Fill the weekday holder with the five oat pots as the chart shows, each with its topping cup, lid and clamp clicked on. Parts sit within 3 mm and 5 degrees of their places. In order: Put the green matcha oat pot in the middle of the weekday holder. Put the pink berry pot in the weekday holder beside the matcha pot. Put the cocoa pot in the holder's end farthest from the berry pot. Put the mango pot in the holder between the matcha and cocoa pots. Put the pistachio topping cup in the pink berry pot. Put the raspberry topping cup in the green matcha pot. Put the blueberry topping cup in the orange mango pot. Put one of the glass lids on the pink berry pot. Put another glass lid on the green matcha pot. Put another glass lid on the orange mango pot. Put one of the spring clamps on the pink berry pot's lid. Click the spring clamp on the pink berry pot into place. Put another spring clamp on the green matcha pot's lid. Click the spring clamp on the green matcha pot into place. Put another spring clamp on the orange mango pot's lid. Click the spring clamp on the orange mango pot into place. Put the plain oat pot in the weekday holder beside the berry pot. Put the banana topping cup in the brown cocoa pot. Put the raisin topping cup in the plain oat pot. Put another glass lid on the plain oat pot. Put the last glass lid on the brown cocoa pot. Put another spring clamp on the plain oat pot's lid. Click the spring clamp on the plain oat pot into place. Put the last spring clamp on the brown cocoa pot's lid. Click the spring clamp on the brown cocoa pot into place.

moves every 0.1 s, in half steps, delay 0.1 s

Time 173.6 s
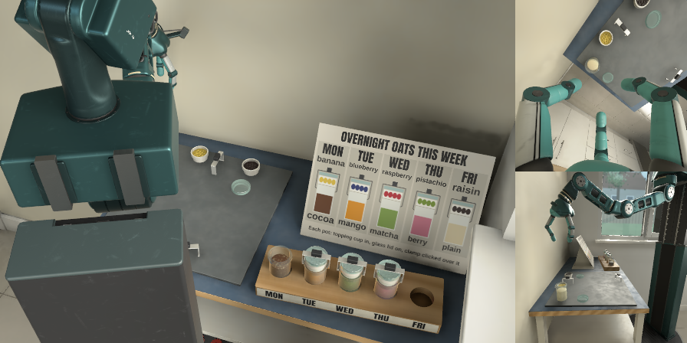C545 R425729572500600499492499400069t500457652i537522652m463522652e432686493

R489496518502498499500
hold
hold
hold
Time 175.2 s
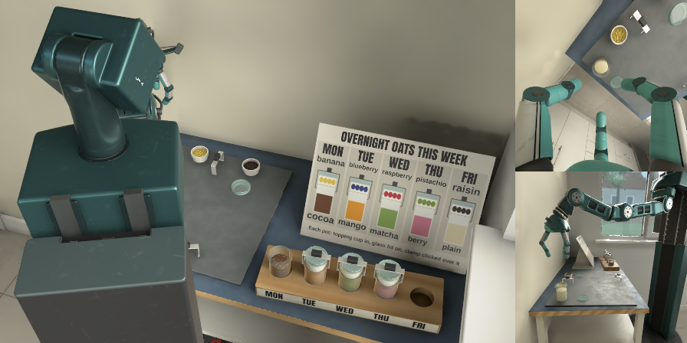C545 R423749575500600499493499400069t500457652i537522652m463522652e431702494

R500542500e500544500
R500542500e500544500
R500542500e500544500
R500546500e500546500
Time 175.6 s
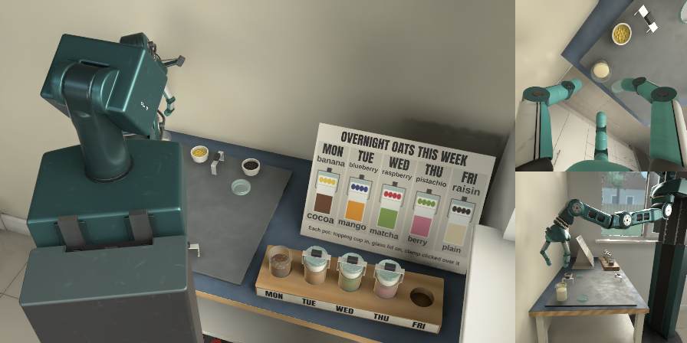C545 R423759576500600499493499400069t500457652i537522652m463522652e431712494

R500546500e500546500
R500548500e500546500
R500546500e500546500
R500544500e500546500
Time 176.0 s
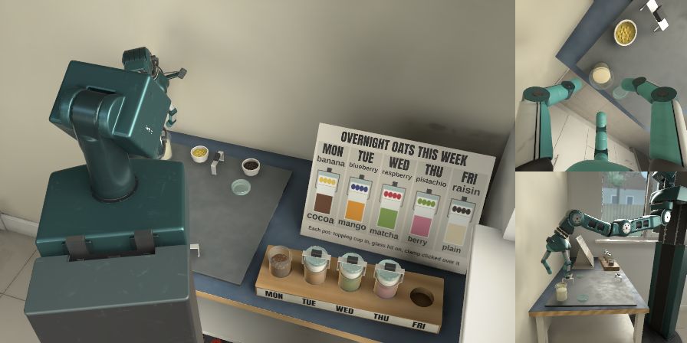C545 R423769576500600499493499400069t500457652i537522652m463522652e431722494

R500540500e500544500
R500534500e500542500
R500524500e500532500
R500512500
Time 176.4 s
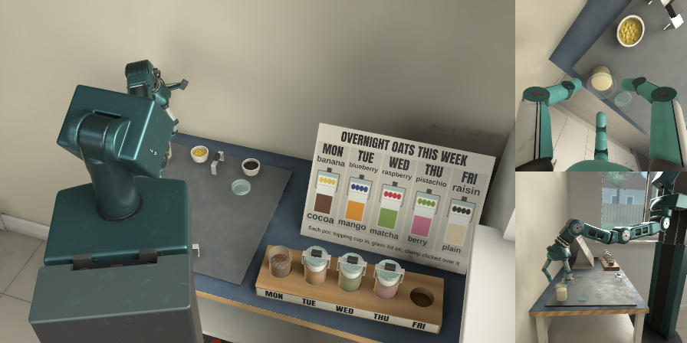C545 R423777576500600500493500400069t500457652i537522652m463522652e431730494

hold
hold
hold
hold
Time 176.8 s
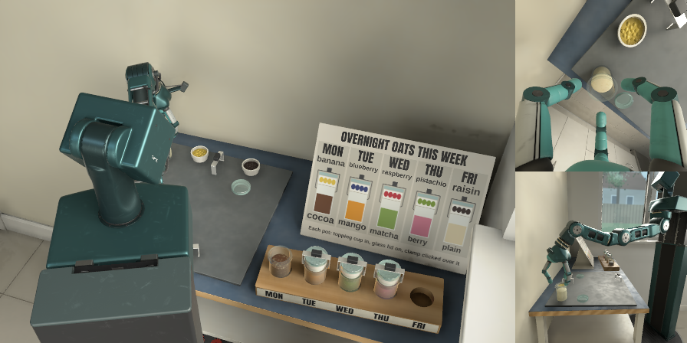C545 R423778576500600499493499400069t500457652i537522652m463522652e431730494

hold
R499510498
R501518497501500502500
R502532499
R502540499
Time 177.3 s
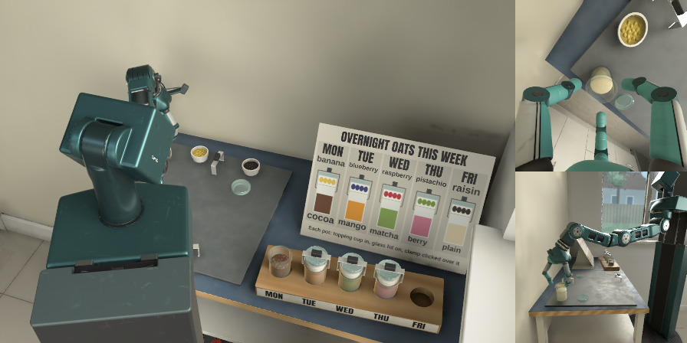C545 R423780575500600500493500400069t500457652i537522652m463522652e432733493

R500536500
R500524500
R500510500502500499500
hold
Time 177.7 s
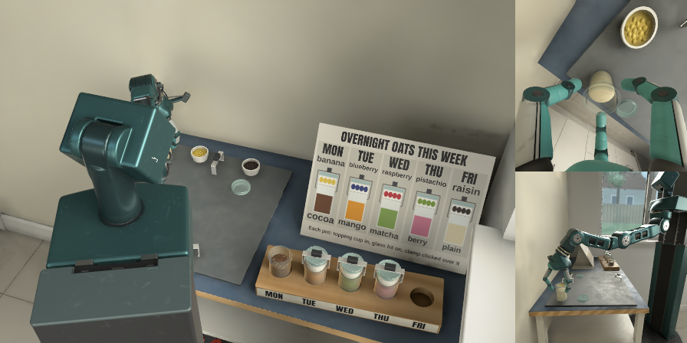C545 R423787575500600500493500400069t500457652i537522652m463522652e432735493

hold
Rt500502500i498499500m502499500
Rt500508500i494496500m507496500
Rt500512500i490494500m510494500
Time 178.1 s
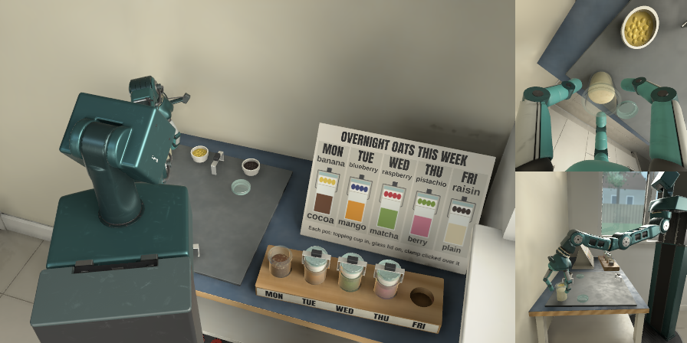C545 R423787575500600500493500400064t500460652i535520652m465520652e432736493

Rt500510500i491495500m510494500
Rt500505500i497498500m504498500
Rt500501500m500500501
Rt500506498i494497498m506497498
Rt500511496i487493496m513493495
Rt500514495i483490494m517490493
Ri484491494
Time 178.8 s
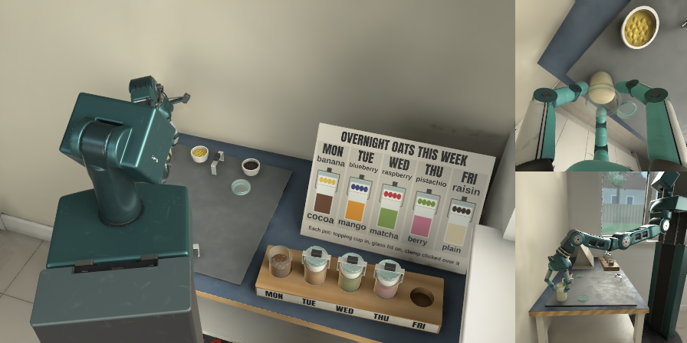C545 R423787575500600500493500400046t500469652i528516652m473516652e432736493

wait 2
R506490492500502500500
R513482481500504500500
R527474462500508500500
R540470443500512500500
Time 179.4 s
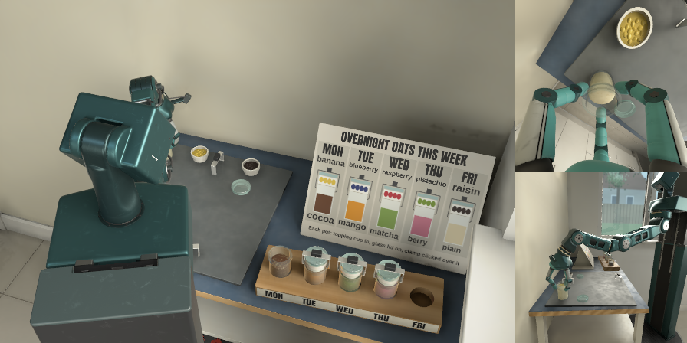C545 R425785573500600500491500400046t500469652i528516652m473516652e433744490

R555472429500518500500
R565474424498522501500
R574474423497526499500
R576476424497528499500
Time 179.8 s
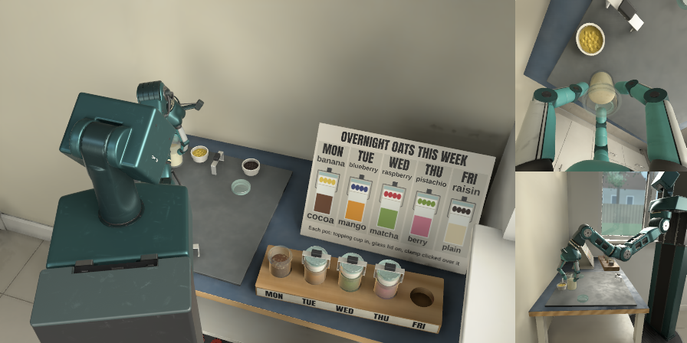C545 R437779557500600501477501403046t500469652i528516652m473516652e439758483

R581478427497530499500
R584478428498532501500
R585478432498534501500
R588480433497534499500
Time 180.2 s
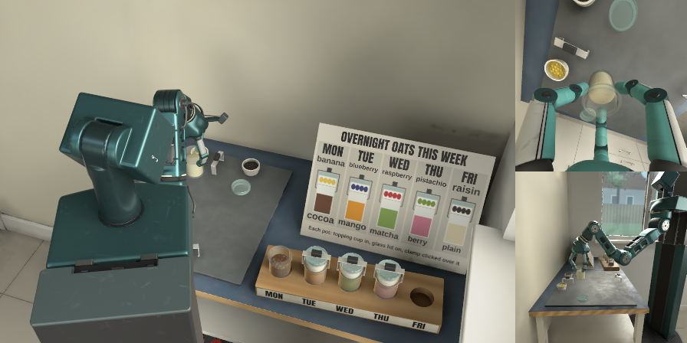C545 R454775542499600502456501410046t500469652i528516652m473516652e447765479

R582480437497534499500
R581480444497534499500
R582480454501532497500
R586476466506532494500
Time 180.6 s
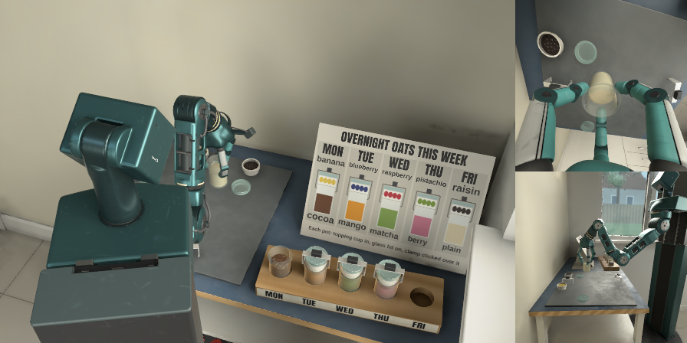C545 R472771529500600501435501424046t500469652i528516652m473516652e456767476

R592474468510532491500
R596472464510532491500
R596472458508534491500
R597472456508534491500
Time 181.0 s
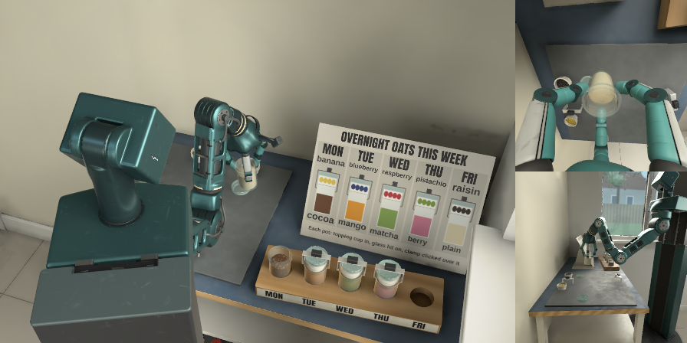C545 R492765521507599508419510442046t500469652i528516652m473516652e465766474

R594474452506534492500
R593476449504534494500
R591476445503534495500
R590478441503536495500
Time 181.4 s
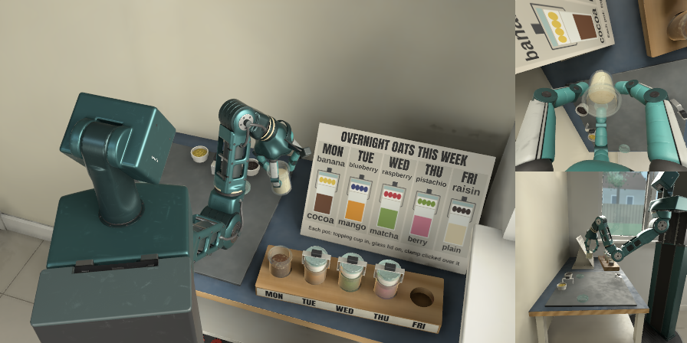C545 R513760511513599509408516465046t500469652i528516652m473516652e476764471

R587480438501536496500
R584480436501534496500
R584480435501536497500
R585482432500536500500
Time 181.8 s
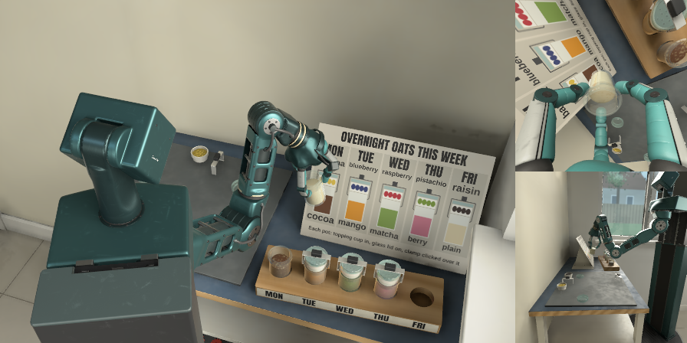C545 R532756497518598506402519491046t500471652i528516652m472516652e488761467

R583482431501536502500
R582484429501536502500
R579484428501536504500
R577486428500536506500t500510497i483491494m517492494
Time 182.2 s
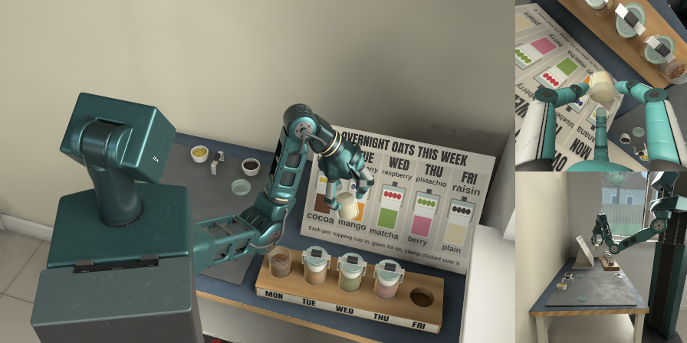C545 R550753482517599502403516518046t500471652i528516652m472516652e500755460

R575486427501538508500i483491494m517492494
R573488428502538508500i483491493m518492493
R569488429503536510500i483491493m518492493
R566490432502534512500i483491493m518492493
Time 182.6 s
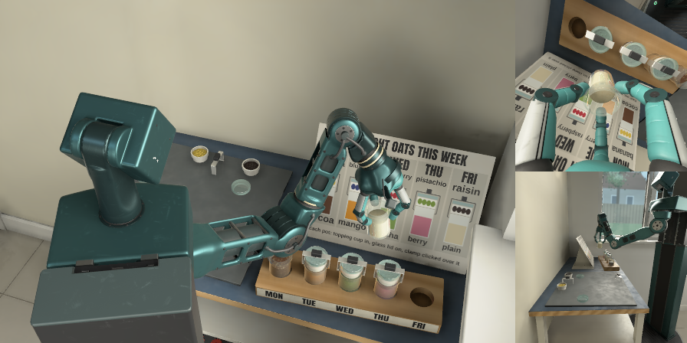C545 R566750466510599500411510544046t500471652i528516652m472516652e512746452

R554496440502530514500i482491493m518492493
R539504451502524512500i482492493m518492493
R539514458502520508500i482492493m518492493
R548524459501516502500i482492493m518492493
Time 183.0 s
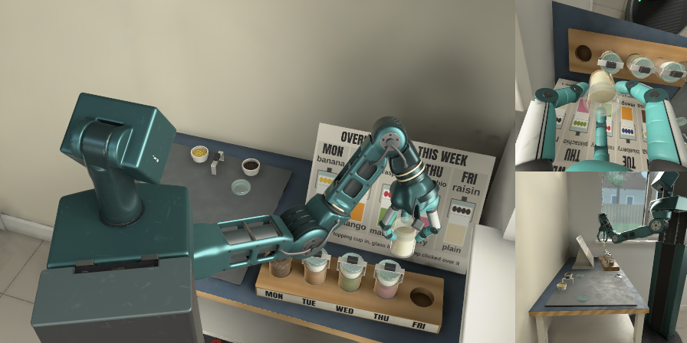C545 R577751454500600500422500562046t500471652i528516652m472516652e519737444

R553548462499512498500i482492493m518492493
R548574467499510498500i482492493m518492493
R534590476500508500500i482492493m518493493
R520592485i482492493m518493493
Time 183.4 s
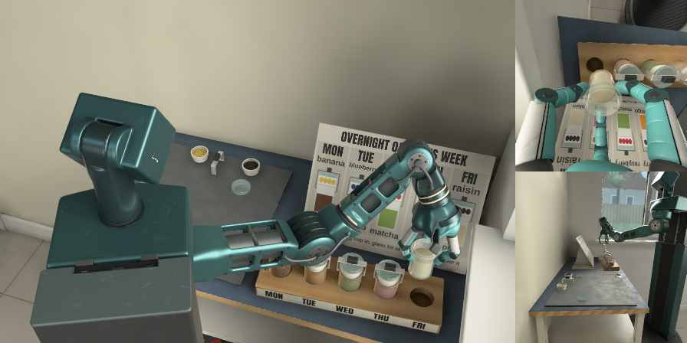C545 R587763446499600500428499569046t500471652i528516652m472516652e521739439

R508576493499502498500i482492493m518493493
R501550497i482492493m518493493
R500524500i482492493m518493493
Ri482492493m519493493
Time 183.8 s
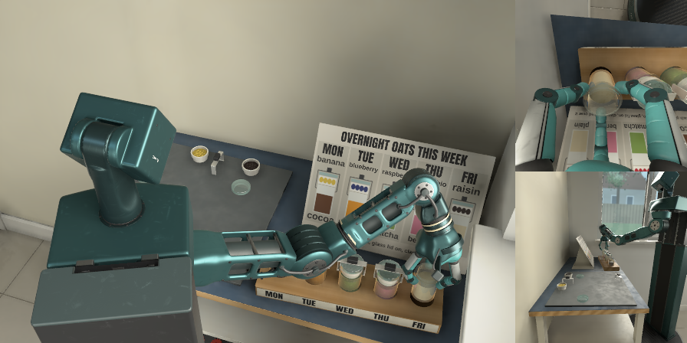C545 R589778445499600500429500570046t500471652i528516652m472516652e519745437

R498500501i482493493m519493493
Ri482493493m519493493
Ri482493493m519493493
Ri482493493m519493493
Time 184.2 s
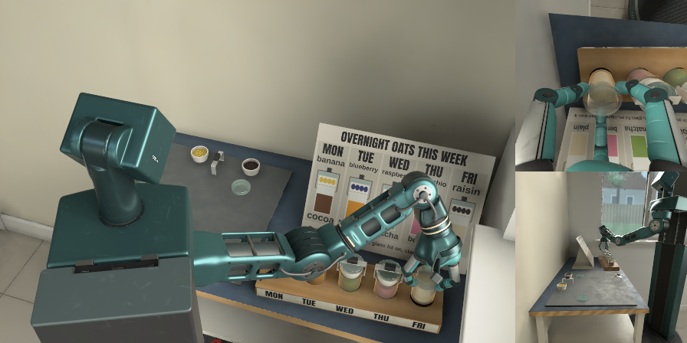C545 R589778445500600500429500570046t500471652i528516652m472516652e519745437

R500500500i482493493m519494493
R503502497503500503500i482493493m519494493
R503504495i482493493m519494493
R503506495503500501500i481493493m519494493
R500508500i481493493m519494493
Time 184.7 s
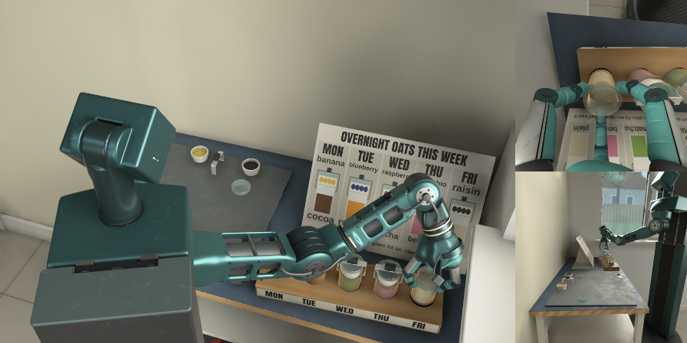C545 R589779444498600501429498570046t500471652i528516652m472516652e520745436

R500508500i482493493m519494493
R498508501i482493493m519494493
R500508500i481493493m519494493
R500508500t500509497i481493493m519494493
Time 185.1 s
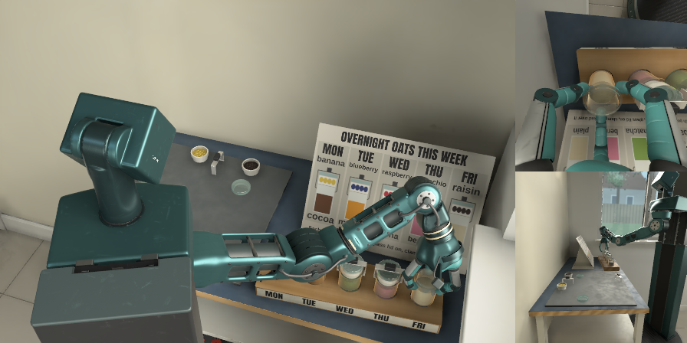C545 R589781444498600502429497570046t500471652i528516652m472516652e519746436

R500508500i481493493m519494493
R498508501i481494493m519494493
R498508501i481494493m520494493
R500508500i481494493m520494492
